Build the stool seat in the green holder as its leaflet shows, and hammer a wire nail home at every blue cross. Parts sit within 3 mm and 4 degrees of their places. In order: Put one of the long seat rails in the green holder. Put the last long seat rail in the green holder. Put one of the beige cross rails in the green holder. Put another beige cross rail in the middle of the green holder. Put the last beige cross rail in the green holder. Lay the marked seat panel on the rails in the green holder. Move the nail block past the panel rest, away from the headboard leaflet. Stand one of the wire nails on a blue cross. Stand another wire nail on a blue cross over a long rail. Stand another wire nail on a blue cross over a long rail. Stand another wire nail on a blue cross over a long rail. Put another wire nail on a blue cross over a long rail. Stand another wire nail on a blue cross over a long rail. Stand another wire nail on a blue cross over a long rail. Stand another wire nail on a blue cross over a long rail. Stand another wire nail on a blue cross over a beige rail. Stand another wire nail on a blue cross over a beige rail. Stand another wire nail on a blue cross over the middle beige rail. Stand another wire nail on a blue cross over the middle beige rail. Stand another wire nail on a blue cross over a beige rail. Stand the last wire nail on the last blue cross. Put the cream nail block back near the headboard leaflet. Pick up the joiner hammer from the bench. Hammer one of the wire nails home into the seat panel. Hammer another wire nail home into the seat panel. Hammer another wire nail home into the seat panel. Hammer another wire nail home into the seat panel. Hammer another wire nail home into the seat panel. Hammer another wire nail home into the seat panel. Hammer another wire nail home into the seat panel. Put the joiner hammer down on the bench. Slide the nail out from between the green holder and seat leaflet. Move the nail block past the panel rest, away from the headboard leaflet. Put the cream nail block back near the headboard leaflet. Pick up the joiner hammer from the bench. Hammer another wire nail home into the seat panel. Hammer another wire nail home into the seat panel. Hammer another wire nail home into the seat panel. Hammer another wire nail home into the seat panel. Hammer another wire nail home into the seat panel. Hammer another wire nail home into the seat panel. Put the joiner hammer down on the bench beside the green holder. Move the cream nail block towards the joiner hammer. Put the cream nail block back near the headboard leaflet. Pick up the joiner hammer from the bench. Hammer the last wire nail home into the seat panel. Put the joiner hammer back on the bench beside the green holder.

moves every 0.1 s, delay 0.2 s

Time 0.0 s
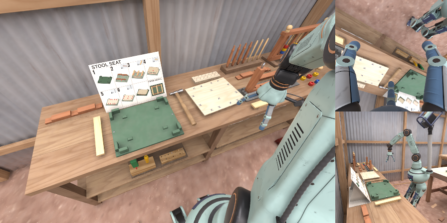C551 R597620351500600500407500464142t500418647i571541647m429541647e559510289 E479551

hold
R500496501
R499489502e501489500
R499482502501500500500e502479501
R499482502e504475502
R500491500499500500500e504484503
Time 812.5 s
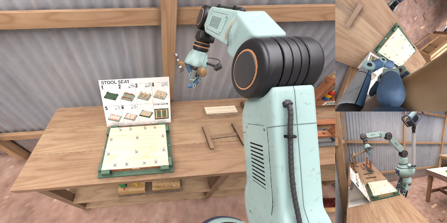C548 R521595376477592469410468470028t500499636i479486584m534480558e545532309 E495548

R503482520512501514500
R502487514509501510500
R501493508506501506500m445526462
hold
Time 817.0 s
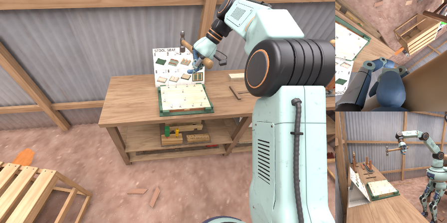C548 R521586389449585486422448465028t500499636i479486583m535480557e553533310 E495548

R501506500e500508500
R500510500502500500500e500516501
R500514497e500524501
R500512498e500524500
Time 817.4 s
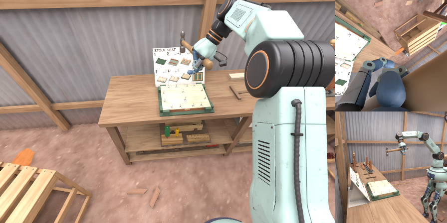C548 R521587388449585486422448465028t500499636i479486583m535480557e553533309 E495548

R501520500e500530500
R500522502e501532500
R500524501e500531500
R500525500i533526438e500528499
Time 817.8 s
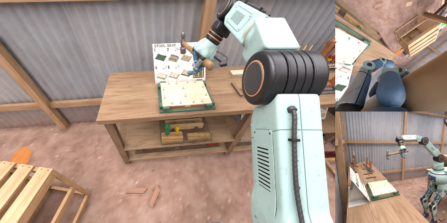C548 R521586388449585485422448465028t500499636i479486583m535480557e553536310 E495548

R500523501e500526499
R501520501e500525499
R501519501e500523499
R500520501e500522499
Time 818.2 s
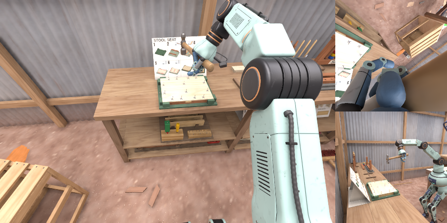C548 R521587387449585485422448465028t500499636i480486582m535480557e553540310 E495548

R500520500e500521499
R500520500m445526463e500520499
R500520501e500520499
R500521501e500519499
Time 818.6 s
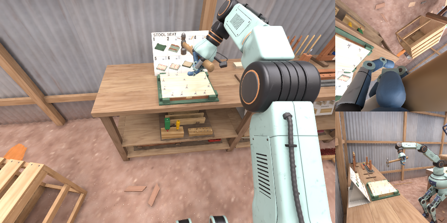C548 R521587387449585485422448465028t500499636i480486582m535480557e553542309 E495548

R500521501e500518499
R501521500e500518499
R501521500e500518499
R500520501e500518499
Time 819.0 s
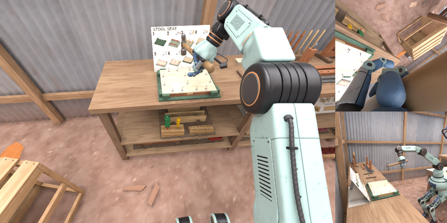C548 R521587386449585485422447465028t500499636i480486582m535480557e553542308 E495548

R500522501e499518499
R500522501e499517499
R500520501e500517499
R500521500e499516498
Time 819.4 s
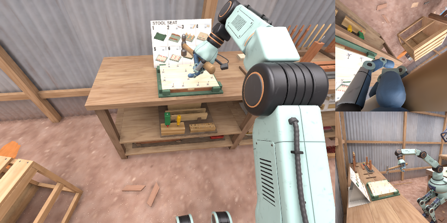C548 R521587383449585485422447465028t500499636i480486582m535480557e553540306 E495548

R501522500e499515498
R501519500e499515498
R500518500e499515498
R500518499e499514498
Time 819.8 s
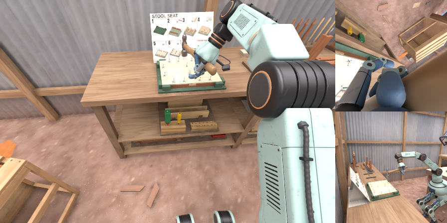C548 R522586380449585485422447465028t500499636i480486582m535480557e553538302 E495548

R500516499e499513498
R500510500e500509498
R501507500
R501503499
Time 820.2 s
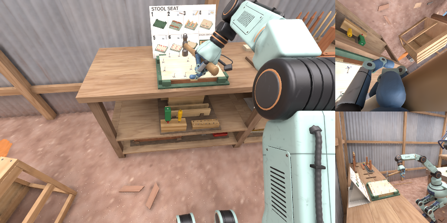C548 R522583376449585485422447465028t500499636i480486582m535480557e553534298 E495548

hold
hold
R500500501503500500500
hold
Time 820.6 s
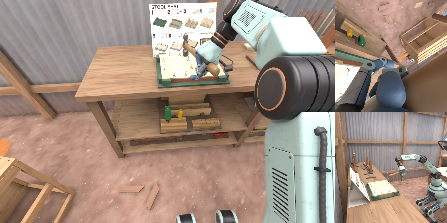C548 R522584376449585486422448465028t500499636i480486582m535480557e553534298 E495548

hold
E497494
E489478
E481462
E479458
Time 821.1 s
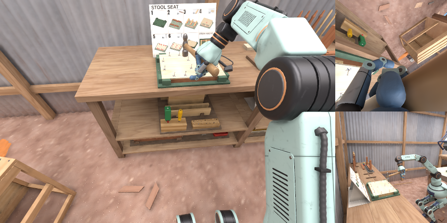C548 R522584376449585486422448465028t500499636i480486582m535480557e553534297 E495548

Rm445525463
R500498501503500500500
hold
hold
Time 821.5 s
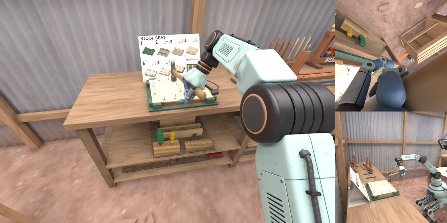C540 R512587375450585482425448459028t500499636i480486582m535480557e548537299 E491540

Ri533526439m444525462
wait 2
R501499500503499500500
R501499501503497500500m445525463
R500498501
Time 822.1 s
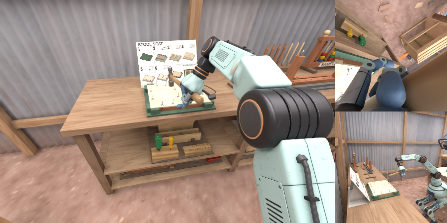C538 R509587375451585482426448458028t500499636i480486582m535480557e547537299 E490538

hold
hold
hold
hold
hold
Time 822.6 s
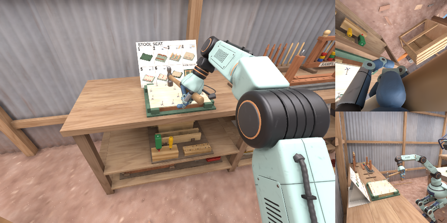C538 R509587375451585481427448456028t500499636i480486582m535480557e547538300 E490538

hold
R501509501504498499500
R501519501505497497500
R500525501505496496500
R500527501506496497500
R500525501506496497500
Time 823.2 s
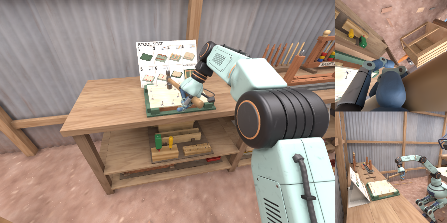C538 R510593375454587481427451452028t500499636i480486582m535480557e547538300 E490538

R501519501505497497500
R500510501
hold
hold
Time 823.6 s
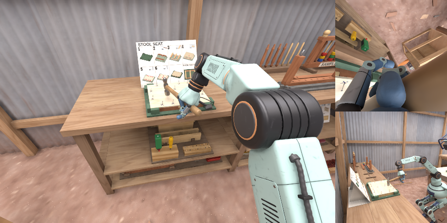C538 R510604375459590482427456447028t500499636i480486583m535480557e545539300 E490538

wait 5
R500498501
hold
hold
hold
R500502500
R501507500
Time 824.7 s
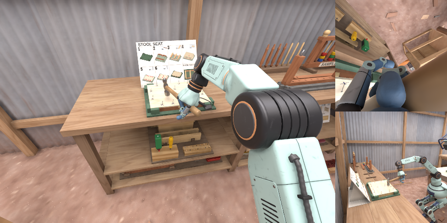C538 R510604375460590482427457447028t500499636i480486582m535480557e545539300 E490538

R501508500
R500508501
R500508501
R500507500
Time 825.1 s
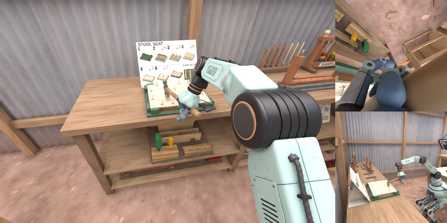C538 R510607375460590482427457447028t500499636i480486582m535480557e545539300 E490538

R500504500
hold
hold
hold
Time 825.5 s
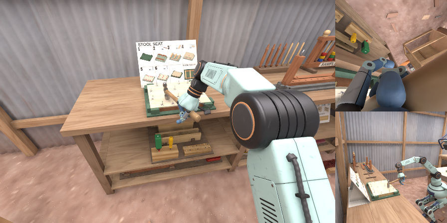C538 R510610375460590482427457447028t500499636i480486582m535480557e545540301 E490538

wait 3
R501501500
R501503500
R500502501i533527439
hold
hold
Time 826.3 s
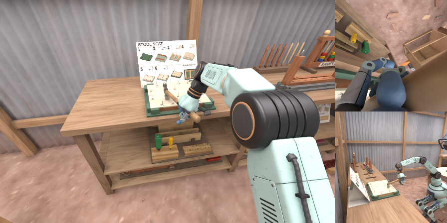C538 R510611375459590483427457446028t500499636i480486582m535480557e545539301 E490538

hold
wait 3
R500490500
R500479500
R498468498
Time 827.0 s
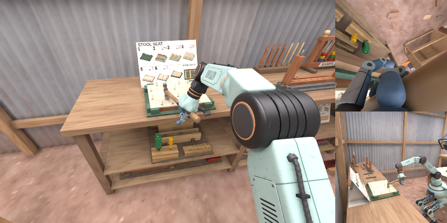C538 R510612375459590484427457446028t500499636i480486582m535480557e545539301 E490538

R495464494501501502500
R484473484501505506500
R473486474501508509500
R470494470500509509500
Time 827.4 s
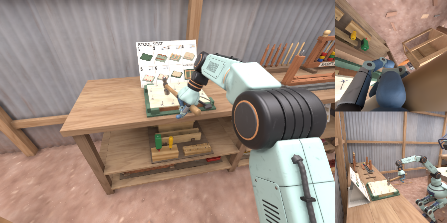C538 R509600374459589483427456447028t500499636i480486582m535480557e545537299 E490538

R474498473500508508500
R483506483501505505500
R492513492
R498513498502501501500
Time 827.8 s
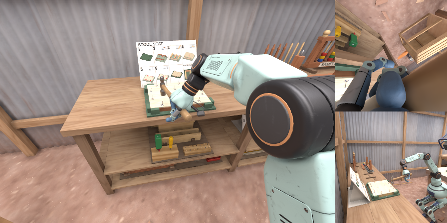C538 R497597362446583486427446458028t500499636i480486582m535480557e544526287 E490538

R500510500
R501508501
R501507500i533526439
R500504500
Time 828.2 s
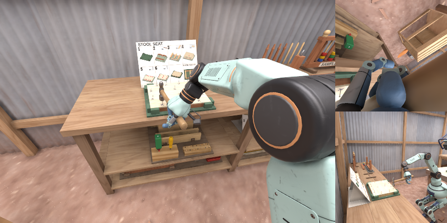C538 R494602360444582487427444461028t500499636i480486582m535480557e544526287 E490538

hold
hold
R501499500
hold
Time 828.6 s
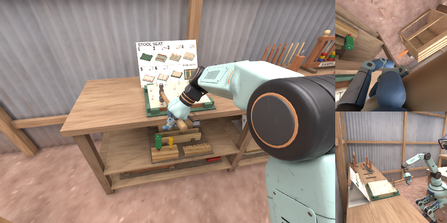C538 R494605360444582487427444460028t500499636i480486582m535480557e544526287 E490538

hold
hold
R500449497511500502500
R500417493517500504500
R501489496503500502500
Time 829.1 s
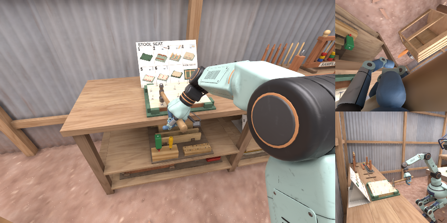C538 R494605360444582487427444460028t500499636i480486582m535480557e544526287 E490538

R500575504486500499500
R498524506496500500500i533526439
R500433496515500502500
R502479494506500500500
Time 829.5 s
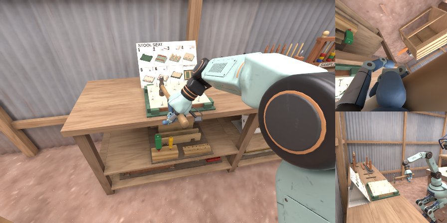C538 R494602360443581487428443460028t500499636i480487582m535480557e544525286 E490538

R500569503488500498500
R498524506497500500500
R501432497516500502500
R502479494506500500500
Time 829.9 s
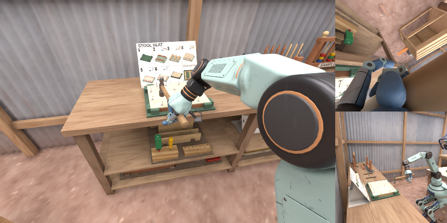C538 R494603360443581487428443461028t500499636i480487582m535480557e544526286 E490538

R500569503487500498500
R498524506496500500500m445526463
R501432497515500502500
R502480494505500500500
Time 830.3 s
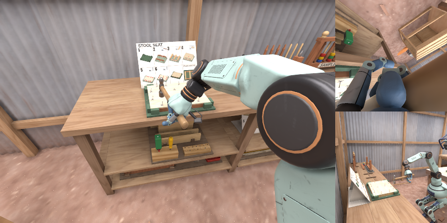C538 R494603360443581487428443461027t500499636i480487582m535480557e544526286 E490538

R500569503488500497500
R499524506496500499500
R501434497514499502500
R502480494505500500500
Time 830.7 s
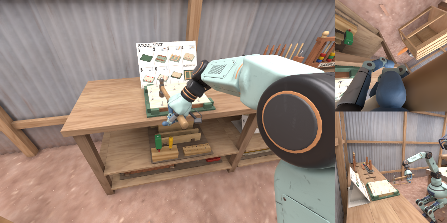C538 R494603360443581487428443461027t500499636i480487582m535480557e544526286 E490538

R500568503488500498500
R498525506496500500500
R500432497515500502500
R502480493504500500500
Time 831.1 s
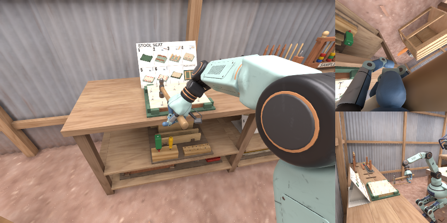C537 R494598360443581490428444458027t500499636i480487582m535480557e544526288 E490538

R501570502487500498500
R499523507496500500500
R500431498515500502500
R501481494504500500500
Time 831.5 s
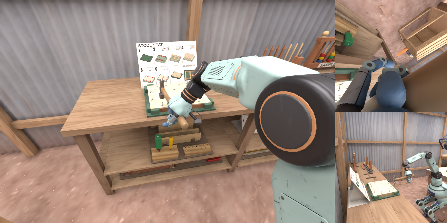C538 R494605359443581486428442461027t500499636i481487582m535480557e544526287 E490538

R500571502487500497500
R499540507493500499500
R500453501511500502500
R501454496508500501500m444526463
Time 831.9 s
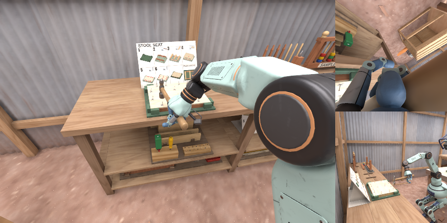C538 R494606360443581485428442462027t500499636i481487582m535480557e544527288 E490538

R500500501500500499500
R499525504496499499500
R500520501497499500500
R501513499499500500500
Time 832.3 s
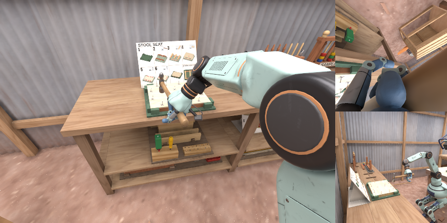C538 R494596360442581491428444458027t500499636i481487581m535479557e545523283 E490538

R501509500500501500500i532525440
R500506500
R500504500502500499500
R501502500
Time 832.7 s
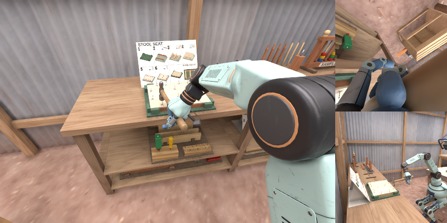C538 R494603360443581486428442461027t500499636i481487581m535479557e544527287 E490538

hold
hold
R500498500
hold
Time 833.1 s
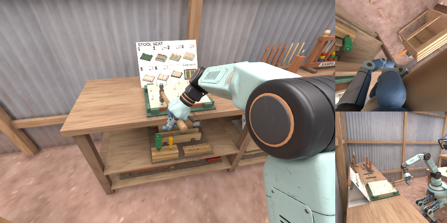C538 R494605360443581485428442462027t500499636i481487581m535479557e544527288 E490538

hold
R500501500
R500503500
hold
Rm444525463
hold
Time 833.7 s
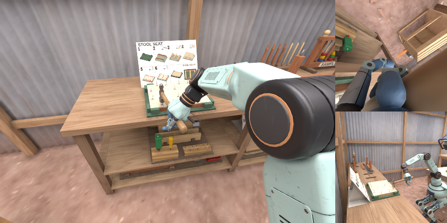C538 R494606360443581485428442462027t500499636i481487581m535479557e544527288 E490538

hold
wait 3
R500454497509499503500
R500426494513499504500
R501496496500500501500
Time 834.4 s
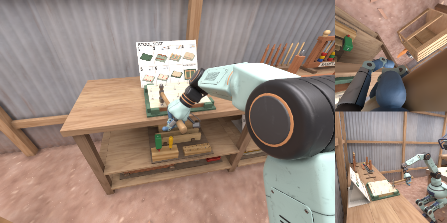C538 R494604360443581486428442461027t500499636i481487581m535479557e544527288 E490538

R500576502486500498500
R499522504497500500500
R500430498516500502500
R501481495503500500500
